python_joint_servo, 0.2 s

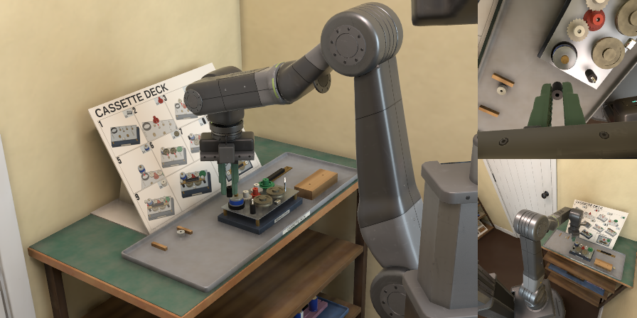R joints -49 22 84 0 73 -125, 404 294 901, 0 0 -100, -11 -99 0, 12. Torso joints 277. Base. Camera -882 352 1531, 91 -6 -40, -8 -100 -4
arm.servo_j([-0.848, 0.385, 1.472, 0.004, 1.281, -2.182])
arm.gripper.move(0.012)
torso.move(0.277)
base.move(0.000, 0.000, 0.000)

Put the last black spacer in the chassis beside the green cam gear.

arm.servo_j([-0.738, 0.376, 1.469, 0.001, 1.297, -2.292])
arm.gripper.move(0.007)
